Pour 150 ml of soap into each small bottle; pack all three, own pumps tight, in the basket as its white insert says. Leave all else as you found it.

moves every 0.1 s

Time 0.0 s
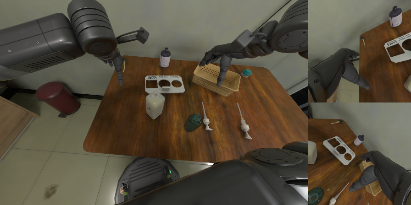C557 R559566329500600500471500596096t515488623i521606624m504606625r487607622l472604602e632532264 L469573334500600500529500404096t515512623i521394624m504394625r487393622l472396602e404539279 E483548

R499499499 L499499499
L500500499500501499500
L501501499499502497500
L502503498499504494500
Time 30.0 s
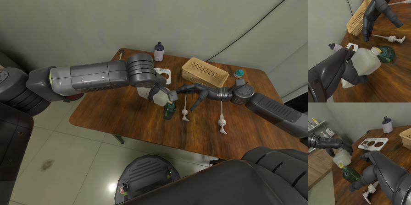C557 R542599317418542461458500591096t515488623i521606624m504607625r488607622l472604602e635569250 L507597322486599505439495421059t518492624i520418625m504418625r487418622l472420609e421554284 E483548

hold
hold
hold
hold
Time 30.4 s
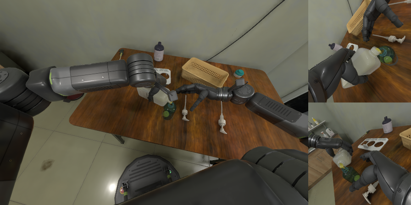C557 R542599317418542461458500591096t515488623i521606624m504607625r488607622l472604602e635569250 L507597322486599505439495421059t518492624i520418625m504418625r487418622l472420609e421554284 E483548

hold
hold
L500497499
L501497498
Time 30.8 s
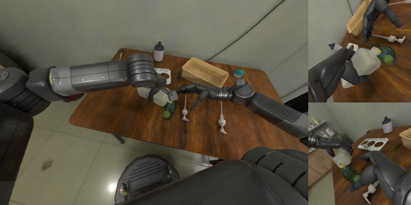C557 R542599317418542461458500591096t515488623i521606624m504607625r488607622l472604602e635569250 L507597322486599505439495421059t518492624i520418625m504418625r487418622l472420609e421554284 E483548

L501497498500500501500
hold
hold
hold
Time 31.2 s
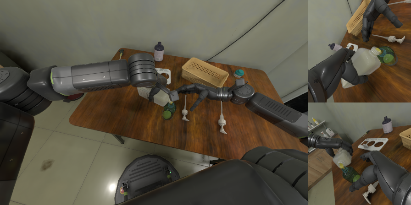C557 R542599317418542461458500591096t515488623i521606624m504607625r488607622l472604602e635569250 L507597322485599505439495421059t518492624i520418625m504418625r487418622l472420609e422553285 E483548

hold
L500497499501500500500
hold
hold
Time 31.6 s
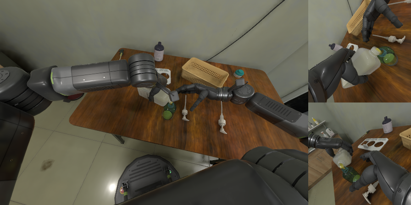C557 R542599317418542461458500591096t515488623i521606624m504607625r488607622l472604602e635569250 L508596322485599506439495421059t518492624i520418625m504418625r487418622l472420609e422553285 E483548

hold
L499497498500500501500
hold
hold
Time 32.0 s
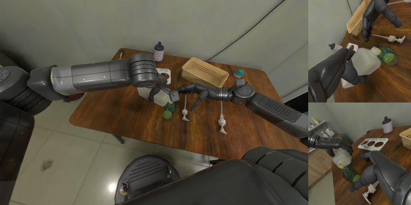C557 R542599317418542461458500591096t515488623i521606624m504607625r488607622l472604602e635569250 L507596322484599506439495421059t518492624i520418625m504418625r487418622l472420609e422553285 E483548

L500498499501500500500
L500497499
hold
hold
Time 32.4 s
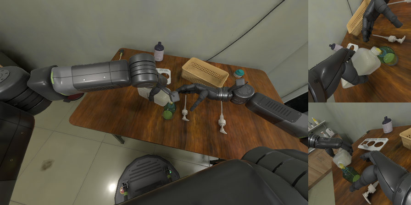C557 R542599317418542461458500591096t515488623i521606624m504607625r488607622l472604602e635569250 L508596322484599506439495421059t518492624i520418625m504418625r487418622l472420609e422553285 E483548

L499497499500500501500
hold
hold
L500498498501500500500
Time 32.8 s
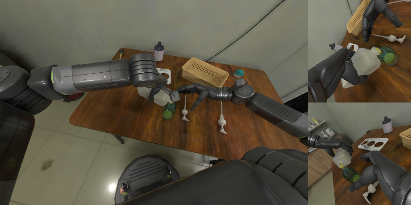C557 R542599317418542461458500591096t515488623i521606624m504607625r488607622l472604602e635569250 L507596322483598506439495421059t518492624i520418625m504418625r487418622l472420609e422553285 E483548

hold
hold
L499497499
hold
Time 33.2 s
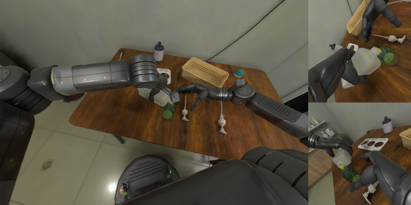C557 R542599317418542461458500591096t515488623i521606624m504607625r488607622l472604602e635569250 L507596322483598507439495421059t518492624i520418625m504418625r487418622l472420609e422553285 E483548

hold
L500497499500500501500
hold
L500497499
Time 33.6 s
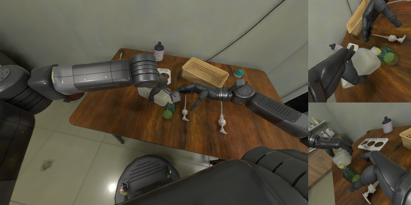C557 R542599317418542461458500591096t515488623i521606624m504607625r488607622l472604602e635569250 L508596322483598507439495421059t518492624i520418625m504418625r487418622l472420609e423552285 E483548

L499497499501500500500
hold
hold
hold
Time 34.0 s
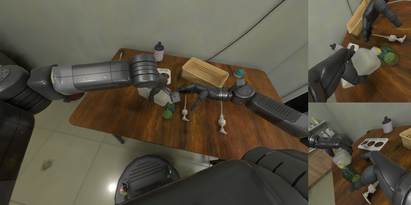C557 R542599317418542461458500591096t515488623i521606624m504607625r488607622l472604602e635569250 L507596322483598507439495421059t518492624i520418625m504418625r487418622l472420609e423552285 E483548

hold
hold
hold
hold
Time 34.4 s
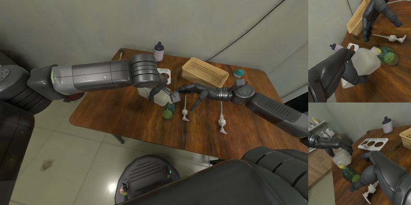C557 R542599317418542461458500591096t515488623i521606624m504607625r488607622l472604602e635569250 L507596322483598507439495421059t518492624i520418625m504418625r487418622l472420609e422552285 E483548

hold
hold
hold
hold
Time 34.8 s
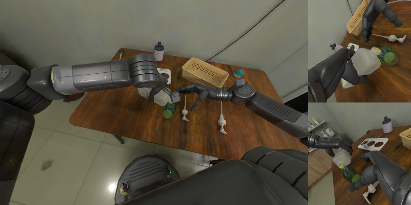C557 R542599317418542461458500591096t515488623i521606624m504607625r488607622l472604602e635569250 L507596322483598507439495421059t518492624i520418625m504418625r487418622l472420609e422552285 E483548

hold
hold
hold
L500497498501500501500
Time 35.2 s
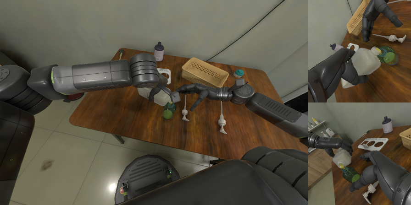C557 R542599317418542461458500591096t515488623i521606624m504607625r488607622l472604602e635569250 L507596322483598507439495421059t518492624i520418625m504418625r487418622l472420609e422552285 E483548

hold
L500496498
hold
L500496498
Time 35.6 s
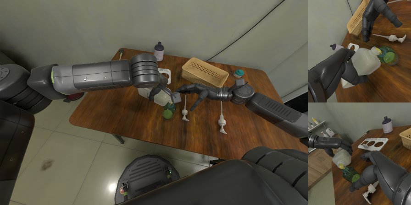C557 R542599317418542461458500591096t515488623i521606624m504607625r488607622l472604602e635569250 L507595322482598508439495421059t518492624i520418625m504418625r487418622l472420609e423552285 E483548

hold
hold
hold
hold
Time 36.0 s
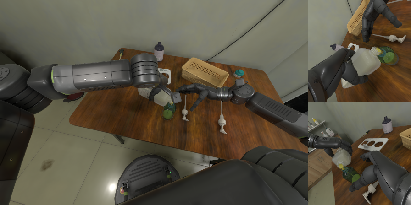C557 R542599317418542461458500591096t515488623i521606624m504607625r488607622l472604602e635569250 L508595321482598508439495421059t518492624i520418625m504418625r487418622l472420609e423552285 E483548

hold
L500497499501500501500
hold
hold
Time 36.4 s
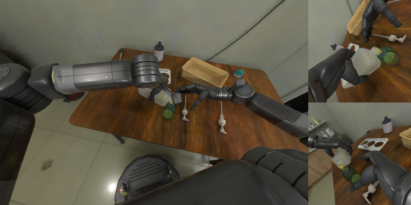C557 R542599317418542461458500591096t515488623i521606624m504607625r488607622l472604602e635569250 L508595321481598509440495421059t518492624i520418625m504418625r487418622l472420609e423551285 E483548

L499497499
hold
hold
hold
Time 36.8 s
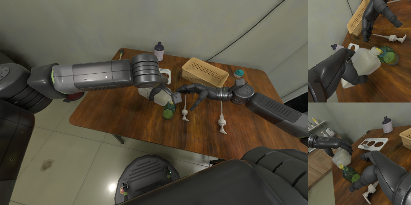C557 R542599317418542461458500591096t515488623i521606624m504607625r488607622l472604602e635569250 L508595322481598509440495421059t518492624i520418625m504418625r487418622l472420609e423551285 E483548

hold
hold
L499497498501500501500
hold
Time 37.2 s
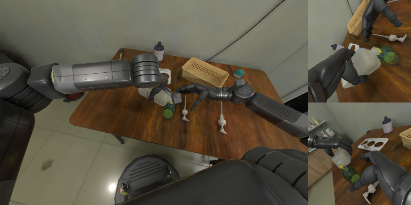C557 R542599317418542461458500591096t515488623i521606624m504607625r488607622l472604602e635569250 L507595321480598509440495420059t518492624i520418625m504418625r487418622l472420609e423551285 E483548

hold
hold
hold
L500497499
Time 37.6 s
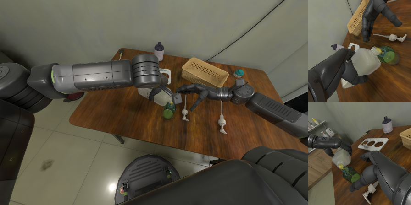C557 R542599317418542461458500591096t515488623i521606624m504607625r488607622l472604602e635569250 L507595321480598509440495420059t518492624i520418625m504418625r487418622l472420609e423551285 E483548

hold
hold
hold
L500497499500500501500
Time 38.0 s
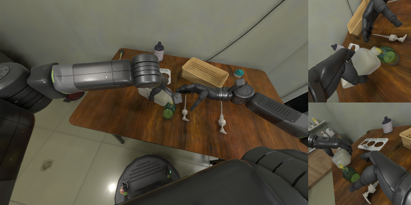C557 R542599317418542461458500591096t515488623i521606624m504607625r488607622l472604602e635569250 L508595321480598509440495420059t518492624i520418625m504418625r487418622l472420609e424551285 E483548

hold
hold
L499498498501500500500
hold
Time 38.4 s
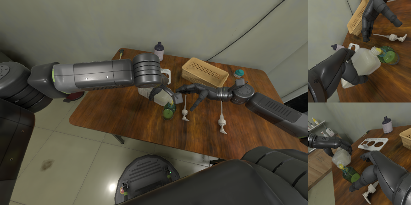C557 R542599317418542461458500591096t515488623i521606624m504607625r488607622l472604602e635569250 L508595321479597510440495420059t518492624i520418625m504418625r487418622l472420609e424551285 E483548

hold
hold
L500497499
hold
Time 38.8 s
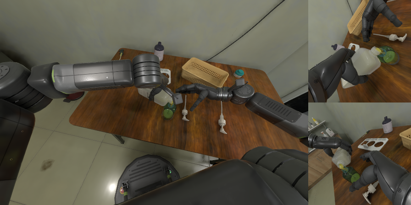C557 R542599317418542461458500591096t515488623i521606624m504607625r488607622l472604602e635569250 L508595321479597510440495420059t518492624i520418625m504418625r487418622l472420609e424551285 E483548

hold
hold
hold
hold
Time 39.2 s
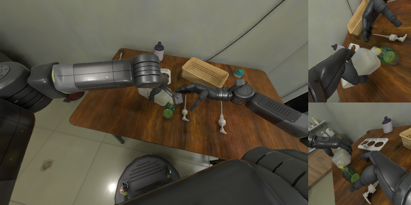C557 R542599317418542461458500591096t515488623i521606624m504607625r488607622l472604602e635569250 L508594321479597510440495420059t518492624i520418625m504418625r487418622l472420609e424551285 E483548

hold
hold
hold
hold
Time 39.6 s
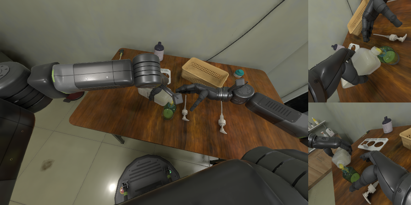C557 R542599317418542461458500591096t515488623i521606624m504607625r488607622l472604602e635569250 L508594321479597510440495420059t518492624i520418625m504418625r487418622l472420609e424551285 E483548

hold
hold
hold
hold
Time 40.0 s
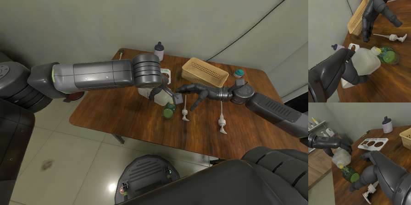C557 R542599317418542461458500591096t515488623i521606624m504607625r488607622l472604602e635569250 L508594321479597510440495420059t518492624i520418625m504418625r487418622l472420609e424551285 E483548

hold
hold
hold
hold
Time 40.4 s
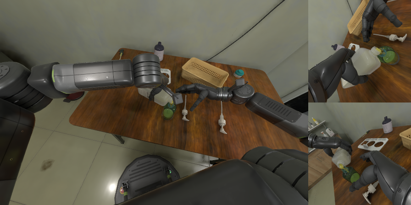C557 R542599317418542461458500591096t515488623i521606624m504607625r488607622l472604602e635569250 L508594321479597510440495420059t518492624i520418625m504418625r487418622l472420609e424551285 E483548

L499498499
L499498499501500501500
L498499499
L499498499
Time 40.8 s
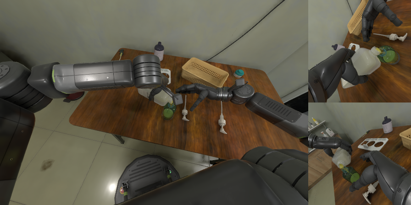C557 R542599317418542461458500591096t515488623i521606624m504607625r488607622l472604602e635569250 L507595322478597510440495420059t518492624i520418625m504418625r487418622l472420609e424550285 E483548

L498498500
hold
hold
hold
